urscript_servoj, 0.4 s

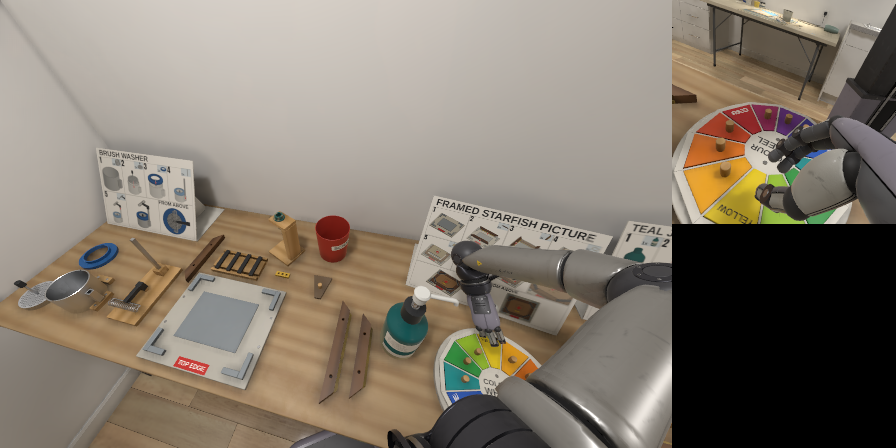R joints 144 74 -4 98 105 97 52, 220 -460 108, -31 -46 -83, -83 55 0, 21, tips 12 23 104, 20 57 106, 6 56 105, -8 34 55. Torso joints 802. Base. Camera 127 -27 697, 67 -21 -71, -30 -95 0
servoj([2.5130, 1.2937, -0.0644, 1.7118, 1.8266, 1.6895, 0.9144])
rq_move(190)
set_thumb([0.012, 0.023, 0.104])
set_index([0.020, 0.057, 0.106])
set_middle([0.006, 0.056, 0.105])
set_ring([-0.008, 0.034, 0.055])
set_torso([0.802])
set_base([0.000, 0.000, 0.0000])

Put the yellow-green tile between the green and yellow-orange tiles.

servoj([2.2782, 1.0115, 0.1407, 1.4587, 2.2074, 1.7921, 0.9987])
rq_move(189)
set_thumb([0.012, 0.024, 0.105])
set_ring([-0.008, 0.033, 0.055])
